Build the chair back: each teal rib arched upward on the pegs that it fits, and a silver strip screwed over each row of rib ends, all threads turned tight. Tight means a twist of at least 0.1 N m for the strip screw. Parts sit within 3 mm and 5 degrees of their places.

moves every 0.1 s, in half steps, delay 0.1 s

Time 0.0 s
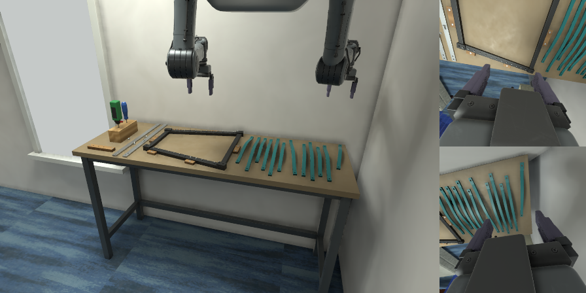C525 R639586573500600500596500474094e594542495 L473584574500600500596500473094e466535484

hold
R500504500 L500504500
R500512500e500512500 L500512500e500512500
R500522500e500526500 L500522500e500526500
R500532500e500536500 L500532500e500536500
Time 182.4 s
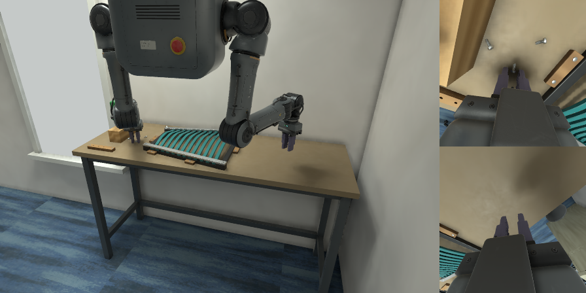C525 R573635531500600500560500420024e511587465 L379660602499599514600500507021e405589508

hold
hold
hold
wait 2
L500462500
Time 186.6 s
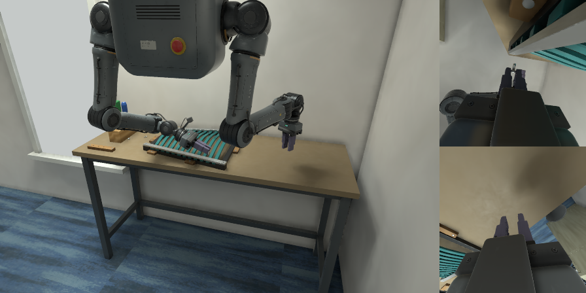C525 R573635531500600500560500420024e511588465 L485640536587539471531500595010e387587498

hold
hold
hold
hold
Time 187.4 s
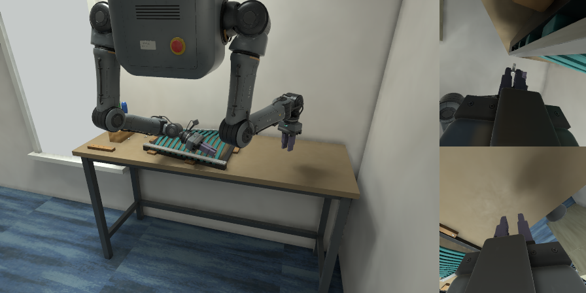C525 R573635531500600500560500420024e511588465 L494642532588539471531500595010e391588498

L541514487
L525514492
L513514496
L504512499
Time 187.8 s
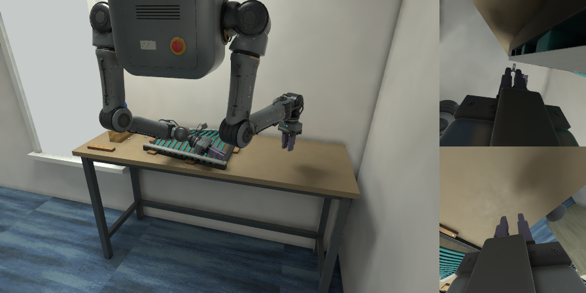C525 R573635531500600500560500420024e511588465 L502646529587539471531500595010e398588498

L500506500
hold
hold
L500506500
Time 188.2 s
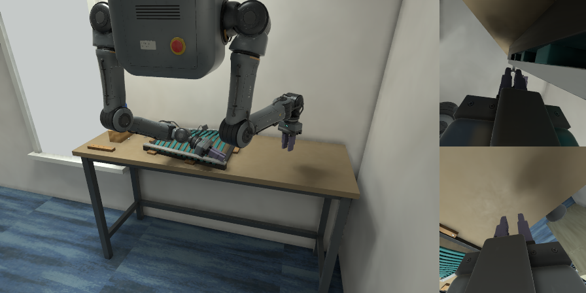C525 R573635531500600500560500420024e511588465 L502647529587539471531500595010e399588498

L500512500
L500508500
hold
hold
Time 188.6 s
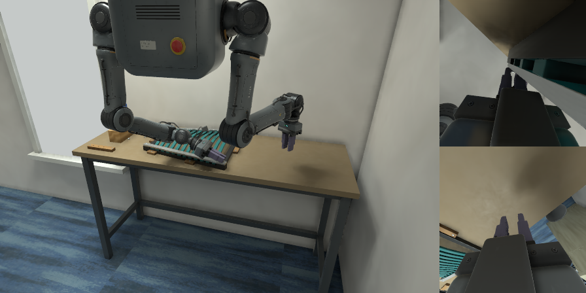C525 R573635531500600500560500420024e511588465 L502648529588539471531500595010e399588499

L500500500500500500511
hold
hold
hold
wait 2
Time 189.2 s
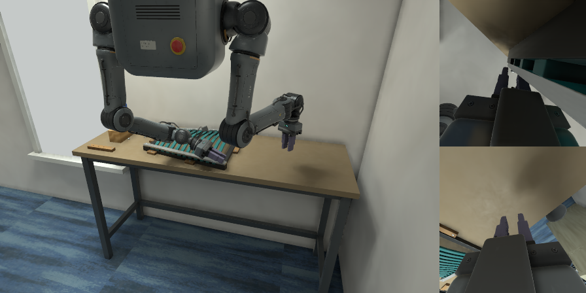C525 R573635531500600500560500420024e511588465 L502648529588539471531500595021e399588499

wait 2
R500496500 L500494500
R500482500e500482500 L500482500e500482500
R500466500e500464500 L500468500e501464501
R500460500e500456500 L500460500e501456501
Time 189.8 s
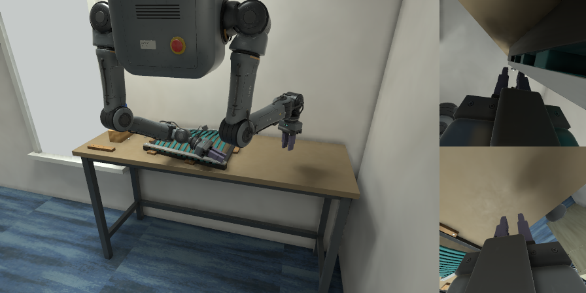C525 R573633531500600500560500420024e511586465 L502646529587539471531500595021e399587499

R500464500e500460500 L500464500e501460501
R500476500e500472500 L499476499e501472501
hold
hold
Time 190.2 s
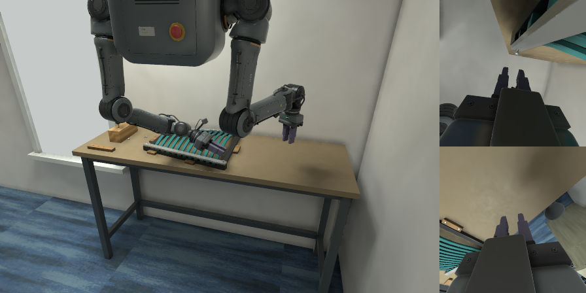C525 R573626531500600500560500420024e511578465 L502639529587539471531500595021e399578499

hold
R500498500
hold
B502501500
B513502500
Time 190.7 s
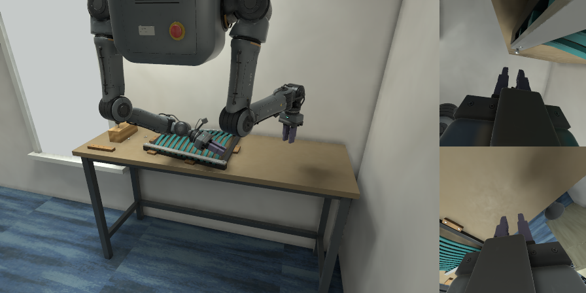C525 R573626531500600500560500420024e511578465 L502639529587539471531500595021e399578499

B529503499
B542505498
B548506498
B546505498
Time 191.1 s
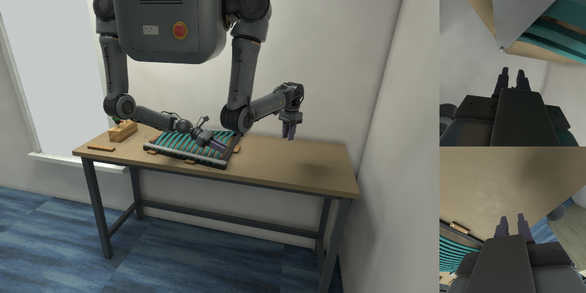C525 R575626542500600500560500420024e512578476 L504639540587539471531500595021e400578510

L500500497 B537504499
B521503499
hold
hold
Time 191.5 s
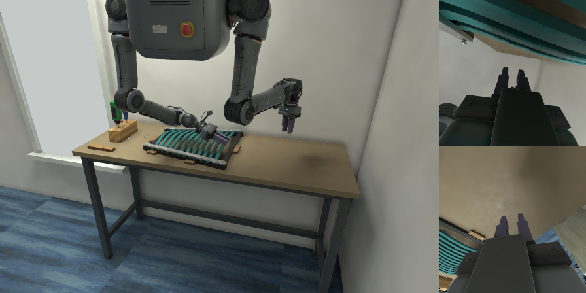C525 R578625559500600501560500420024e515578493 L507638558587539471532499595021e403578527

hold
hold
hold
hold
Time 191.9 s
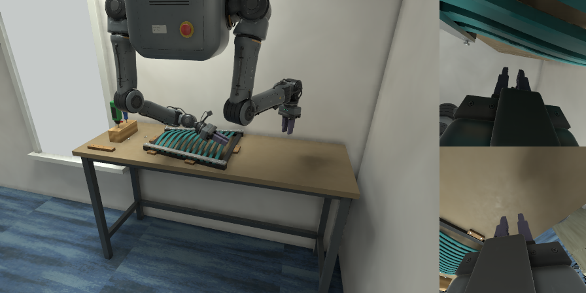C525 R577626557500600500560500420024e515578492 L506639556587539471532500595021e403578526

hold
hold
L470488513507500504500
L439478527514498511500
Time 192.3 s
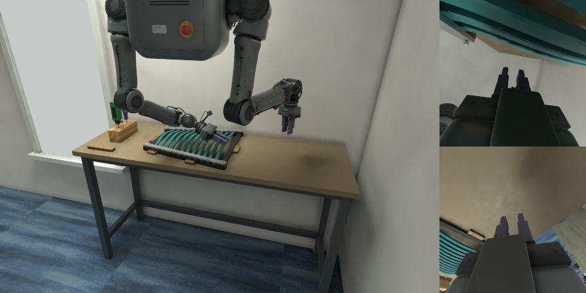C525 R577626557500600500560500420024e515578492 L506639556587539471532500595021e403578527

L414480538524496518500
L407484542531494523497
L405486544534492526500
L404486545535492527500
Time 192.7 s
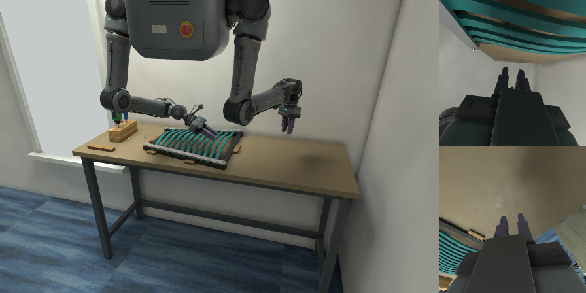C525 R577626557500600500560500420024e515578492 L489634564582554482530487595021e390576520

L401488548534494534500
L399492546531494540500
L398496545527492544500
L395498545524492547500
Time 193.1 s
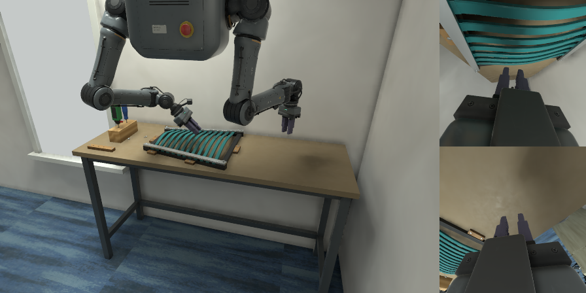C525 R577626557500600500560500420024e515578492 L467632575566575502531470590018e376570513

L395502545521492547500
L394506544515490547500
L392510542510490544500
L392514542506490540500
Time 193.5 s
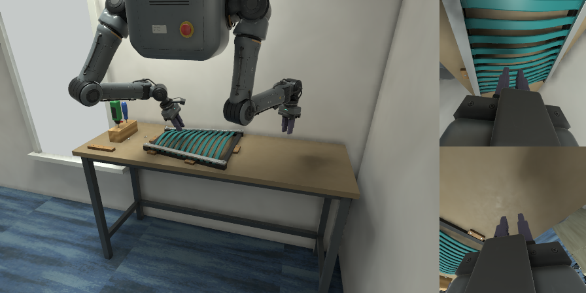C525 R577626557500600500560500420024e515578492 L443632585535592519536468587018e367565511

L394516541501490538500
L394516538500488537500
L397520535497488534500e484500527
L395522537494490531500e497506528
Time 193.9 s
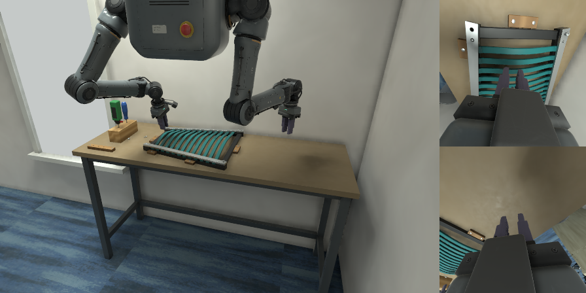C525 R577626557500600500560500420024e515578492 L420635594506597523538477590018e362563515

L398522537493490530500
L401522534491490525500
L401524534491490523500
L402522535491490523500
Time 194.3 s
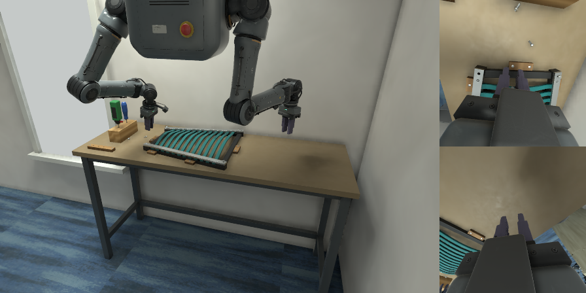C525 R577626557500600500560500420024e515578492 L397640602482597517534489593018e363565520

L408520532493490521500e484498541
L421516528496492516500e480494540
L449510517497496508500e487496524
L477504506499498504500
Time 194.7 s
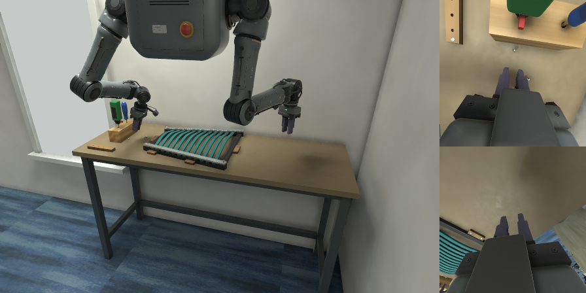C525 R577626557500600500560500420024e515578492 L376644609467594511528499596018e361565528

L496502501
hold
hold
hold
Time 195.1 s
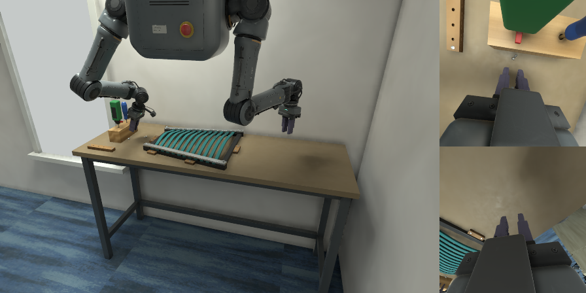C525 R577626557500600500560500420024e515578492 L374645610465593510527500596018e360565530

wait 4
L501500499
hold
hold
hold
L487522504
L473544507
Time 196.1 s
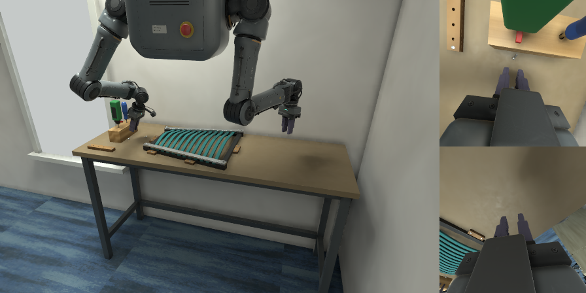C525 R577626557500600500560500420024e515578492 L374645610465593510527500596018e360565530

L470546507
L476540507
L484532504
L486524503
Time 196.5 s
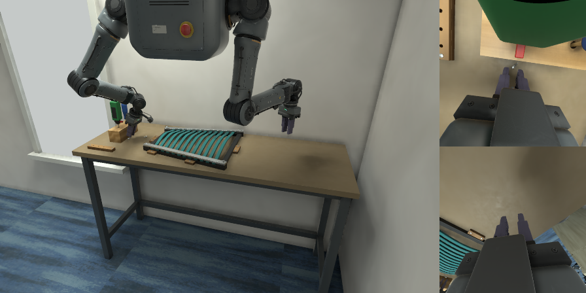C525 R577626557500600500560500420024e515578492 L368655611465593510527500596018e355562535

L489518503
L494512503
L497506500
hold
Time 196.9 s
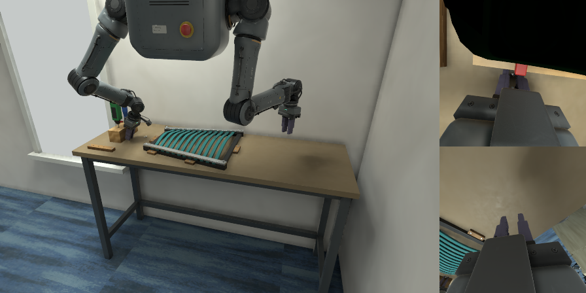C525 R577626557500600500560500420024e515578492 L366659612465593510527500596018e355562537

hold
L500500500500500500482
hold
hold
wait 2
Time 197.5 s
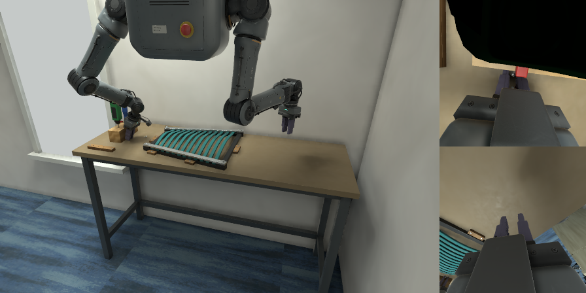C525 R577626557500600500560500420024e515578492 L366659612465593510527500596018e354562537

hold
hold
hold
L513498496
L525496492
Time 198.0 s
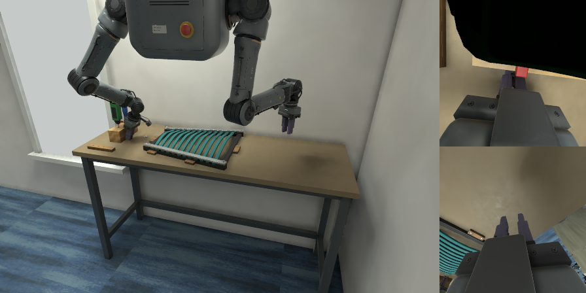C525 R577626557500600500560500420024e515578492 L366659612465593510527500596009e354562537

L533498487
L533500487e503502500
L528502489
L521504493500500500511
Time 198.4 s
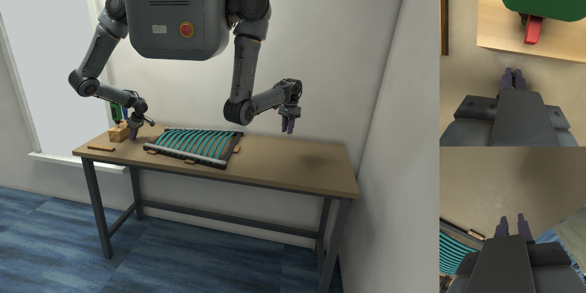C525 R577626557500600500560500420024e515578492 L372659609465593510527500596009e355562537

L513504496
hold
L500500500
hold
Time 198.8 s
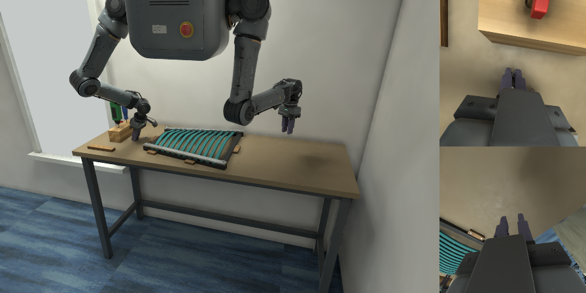C525 R577626557500600500560500420024e515578492 L375659608465593510527500596009e356563537

hold
hold
hold
L500470500
L500442500499504499500
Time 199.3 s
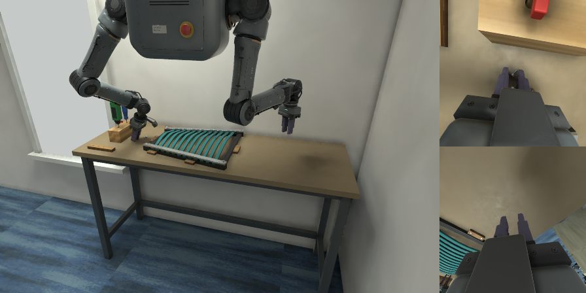C525 R577626557500600500560500420024e515578492 L375658608465593510527500596020e356563537

L500448500496524496500
L501466501492542491500e483486489
L501474504490550487500
L503478506490554487500
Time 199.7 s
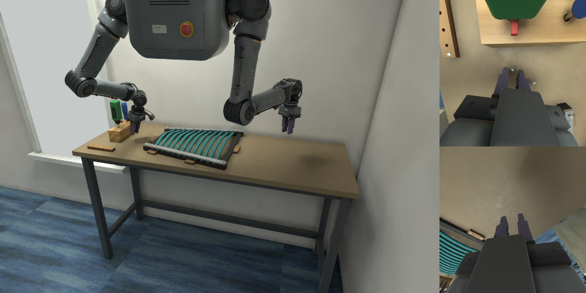C525 R577626557500600500560500420024e515578492 L375648609473595513548502588020e355562531

L497486506489554483500
L491494508487548482500
L490500510490532487500
L494504506494516492500e487492518
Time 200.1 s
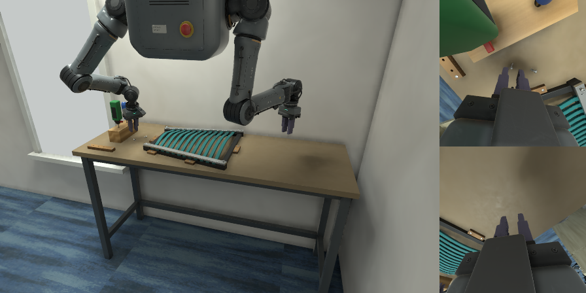C525 R577626557500600500560500420024e515578492 L374645610489599512577501563020e350558533

Le493494510
L499500501
hold
hold
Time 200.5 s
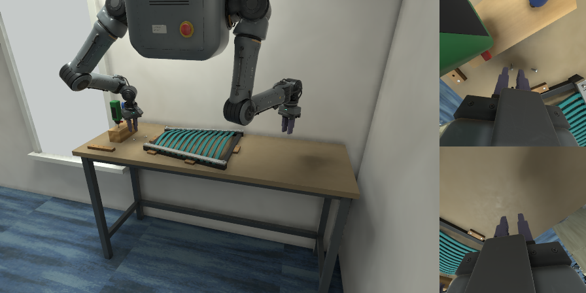C525 R577626557500600500560500420024e515578492 L374646611492599511580500560020e348556536

L507526490500492500500
L516552482501486501500
L517556480500488503500
L510544487
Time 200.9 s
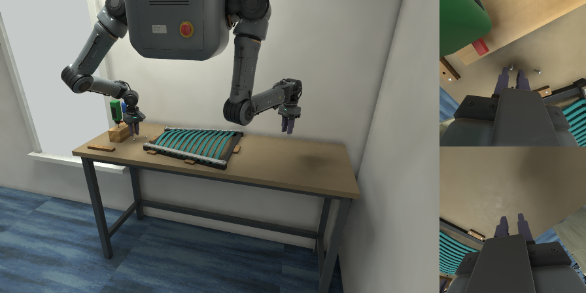C525 R577626557500600500560500420024e515578492 L376653608491599510576500565020e350558534

L503530497500498500500
L500522497
L501512499
L500504500
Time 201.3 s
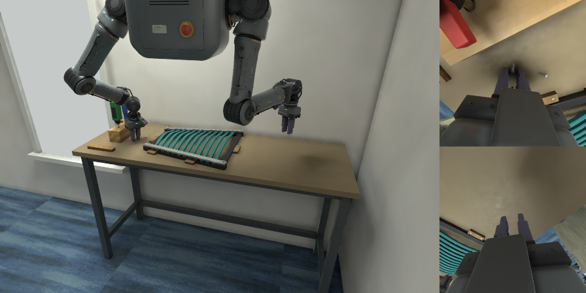C525 R577626557500600500560500420024e515578492 L377660607490599510575501566020e353560534

hold
hold
L500500500500500500479
hold
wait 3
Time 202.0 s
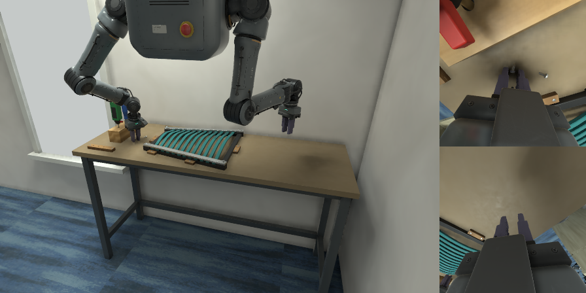C525 R577626557500600500560500420024e515578492 L377660607490599510575501566015e353560535

hold
hold
hold
L500464500503502500500
L500432500503508500500
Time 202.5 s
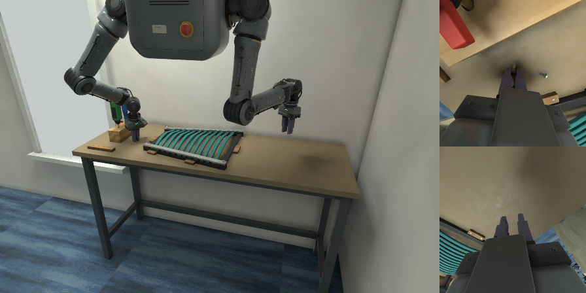C525 R577626557500600500560500420024e515578492 L377659607491599510575500566010e353560535

L499440499506532500500
L504460499510554501500e443446500
L507470493511564503500
L509476489513566504500
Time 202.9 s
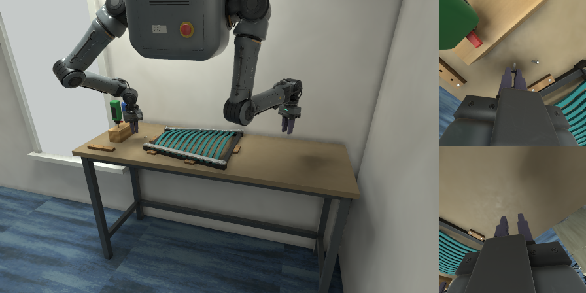C525 R577626557500600500560500420024e515578492 L377647607494598519591498542010e344552532

L511480486516564507500
L511482483517564509500
L510486482518564510500
L510488482518562513500
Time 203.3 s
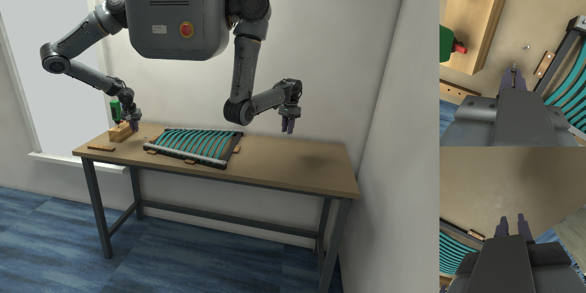C525 R577626557500600500560500420024e515578492 L380642604501595531600501492010e333538532

L511490480518562516500
L513490482521562516500
L511488483524560518500
L510488482524558521500
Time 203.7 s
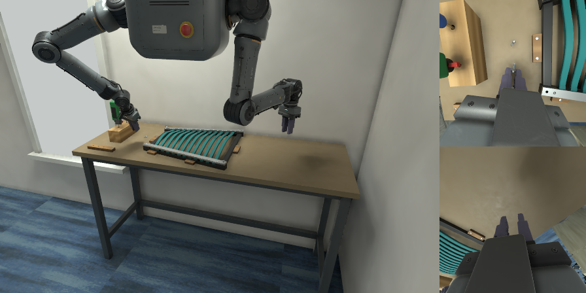C525 R577626557500600500560500420024e515578492 L382640599509590543584517448010e328528534

L511490480524558524500
L510490482525558526500
L511492480527556527500
L511492480527554527500
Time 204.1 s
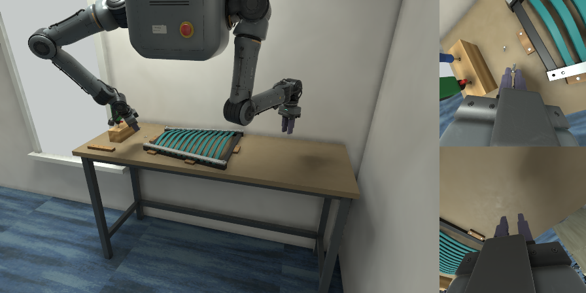C525 R577626557500600500560500420024e515578492 L385637595515582555549542424010e327524534

L513494479527552530500
L511494480530550533500
L511496477531550534500
L513496476531548537500
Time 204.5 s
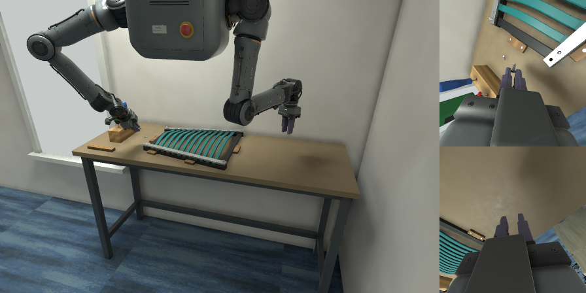C525 R577626557500600500560500420024e515578492 L387636590521573565505565424010e328526530

L513498476532546538500
L511500475532544538500
L513500473532540541500
L513500473532538544500
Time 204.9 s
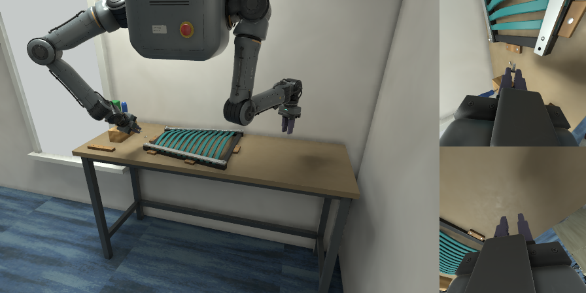C525 R577626557500600500560500420024e515578492 L390636585525563574461576449010e330530525

L514502472532536547500
L513502470534532548500
L514504466532528550500
L514506463530526552500
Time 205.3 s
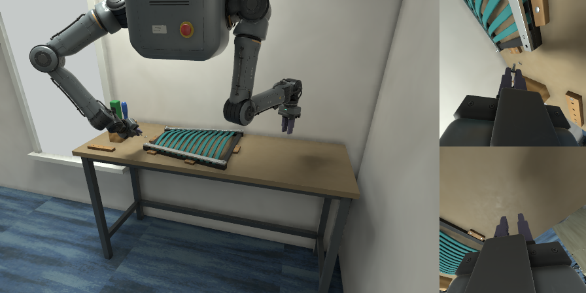C525 R577626557500600500560500420024e515578492 L393636578525552582425564482010e335536518

L514508463528522557500
L514510460527518558500
L517516452524512561500
L517516452520508559500
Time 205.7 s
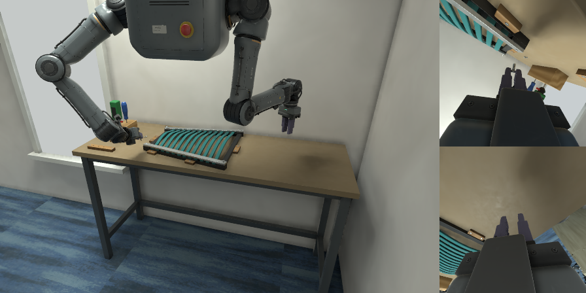C525 R577626557500600500560500420024e515578492 L396638569518543589404527506010e343544509

L511512466510504541500
L504506484503500520500
L499502496501500507500
hold
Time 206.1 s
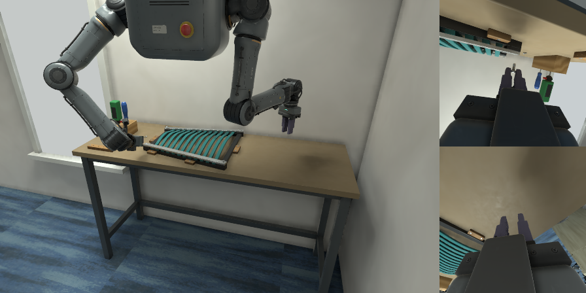C525 R577626557500600500560500420024e515578492 L398640563509539591400500510010e353550502

hold
hold
L501506533
L506514562
L507514572
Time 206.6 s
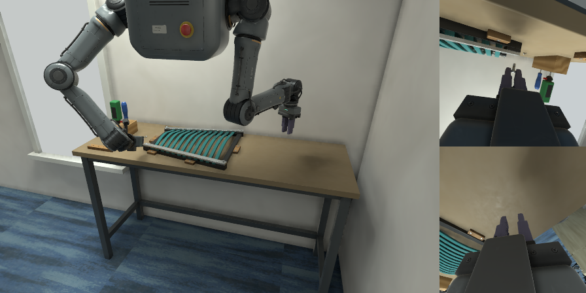C525 R577626557500600500560500420024e515578492 L398641565509540591401500510010e353551503

L506514559
L504514541
L503514528
L501512516
